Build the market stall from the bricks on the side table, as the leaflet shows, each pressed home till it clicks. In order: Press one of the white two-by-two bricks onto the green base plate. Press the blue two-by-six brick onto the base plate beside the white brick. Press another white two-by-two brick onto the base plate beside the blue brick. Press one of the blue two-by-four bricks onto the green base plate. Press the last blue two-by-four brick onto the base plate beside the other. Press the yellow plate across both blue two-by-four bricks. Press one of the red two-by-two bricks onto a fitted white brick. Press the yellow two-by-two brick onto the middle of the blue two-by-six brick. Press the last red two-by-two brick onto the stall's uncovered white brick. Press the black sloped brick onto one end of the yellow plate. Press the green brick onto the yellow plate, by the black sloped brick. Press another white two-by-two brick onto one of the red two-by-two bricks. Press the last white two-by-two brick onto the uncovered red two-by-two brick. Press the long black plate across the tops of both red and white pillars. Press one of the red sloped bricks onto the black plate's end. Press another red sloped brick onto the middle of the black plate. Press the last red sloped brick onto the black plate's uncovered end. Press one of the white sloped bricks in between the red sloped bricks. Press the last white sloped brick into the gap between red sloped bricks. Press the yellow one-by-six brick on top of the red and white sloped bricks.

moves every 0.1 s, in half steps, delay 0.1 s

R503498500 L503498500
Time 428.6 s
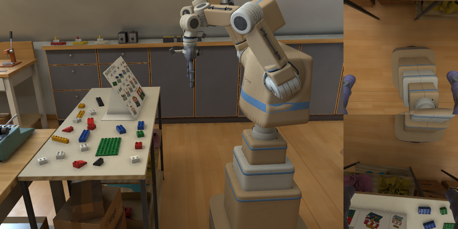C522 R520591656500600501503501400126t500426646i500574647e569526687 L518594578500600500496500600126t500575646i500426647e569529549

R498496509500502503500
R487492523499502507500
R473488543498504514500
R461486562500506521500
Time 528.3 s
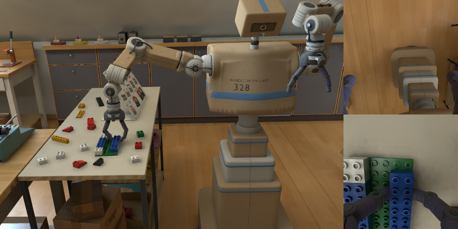C522 R433661575499600500600501503025t500480645i500521645e456568620 L627594535500600500400500501126t500575646i500426647e658529584

R502498504
R502496504
hold
hold
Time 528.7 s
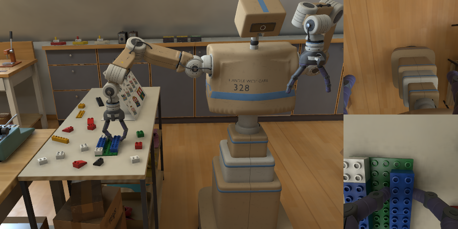C522 R432661575499600500600501503025t500480645i500521646e456568620 L626594535500600500400500501126t500575646i500426647e658530584

R503496503t500512496i500482494
Rt500501500i500499500
R503494503t500498500i500502500
R503490503t500496500i500504500
R503472503t500492500i500507500
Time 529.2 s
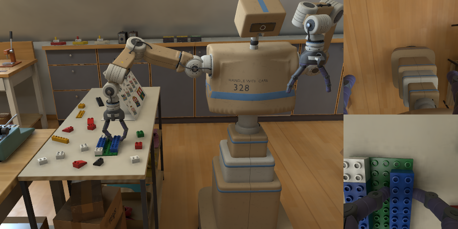C522 R433661575499600500600501503029t500478646i500523646e456567620 L627594535500600500400500501126t500575646i500426647e658529584

R503452503t500492500i500507500
R502444504t500495500i500505500
R503446503i500502500
R501466501500500497500
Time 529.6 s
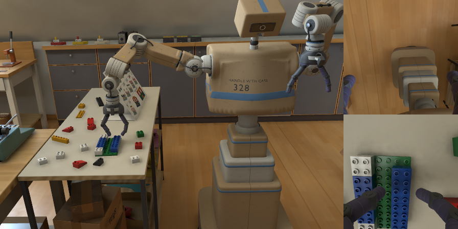C522 R433653575499600500600501503044t500469646i500530646e458563621 L627594535500600500400500501126t500575646i500426647e658529584

hold
R503496503500500500500
R503496503
hold
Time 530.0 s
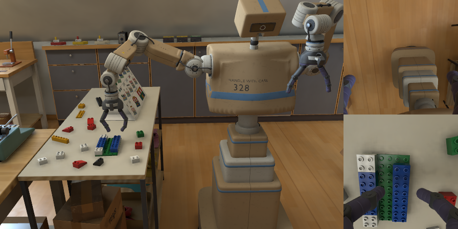C522 R433649575500600500600500503045t500469646i500530646e459561620 L627594535500600500400500501126t500575646i500426647e658529584

hold
B497496500
B492488500
B487480500
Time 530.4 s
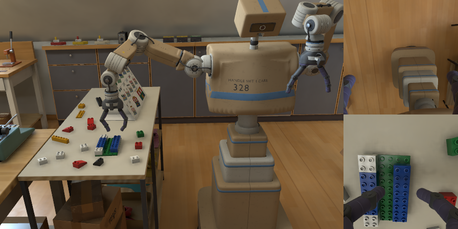C522 R432648576500600500600500503045t500469646i500530646e459560621 L626594535500600500400500501126t500575646i500426647e658529585

B483472500
B478466500
B475462500
B473458500
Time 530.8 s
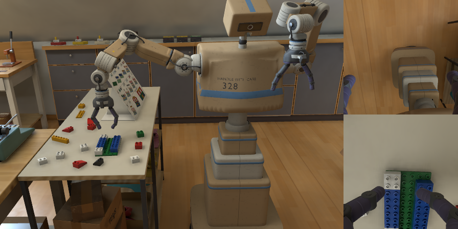C522 R418649585500600500600500503045t500469646i500530646e447561629 L612594544500600500400500501126t500575646i500426647e646529592

B472456500
B472457500
B473458500
B476462500
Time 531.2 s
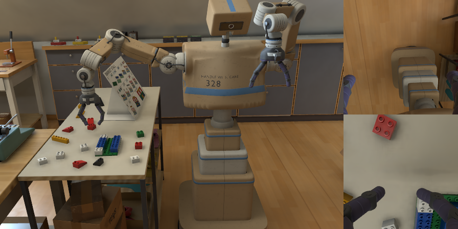C522 R400649597500600500600500503045t500469646i500530646e429560641 L594594556500600500400500501126t500575646i500426647e628529604

B480469500
B483474500
B489482500
B494490500
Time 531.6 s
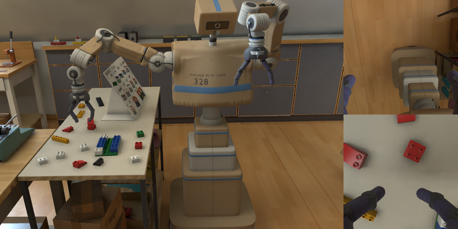C522 R387649605500600500600500503045t500469646i500530646e415560650 L581594565500600500400500501126t500575646i500426647e614529613

hold
hold
hold
hold
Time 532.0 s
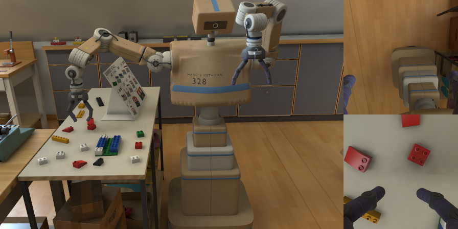C522 R386648606500600500600500503045t500469646i500530646e412560651 L580594565500600500400500501126t500575646i500426647e612529615

hold
hold
hold
Rt500499500i500501500
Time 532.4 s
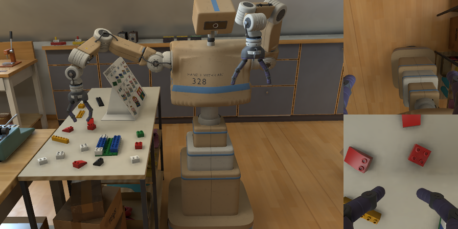C522 R386649606500600500600500503045t500469646i500530646e412560651 L580594566500600500400500501126t500575646i500426647e611529615

Rt500492502i500507502
Rt500478504i500522504
Rt500465502i500535502
Rt500468499i500535498
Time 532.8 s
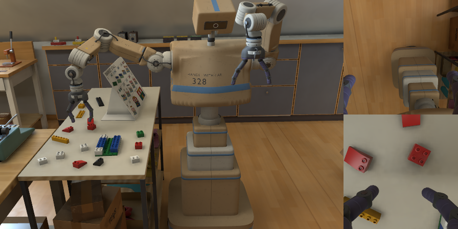C522 R386649606500600500600500503074t500454650i500544650e412560651 L580594566500600500400500501126t500575646i500426647e611529615

Rt500481497i500523496
Rt500489497
Rt500494498
Rt500497499
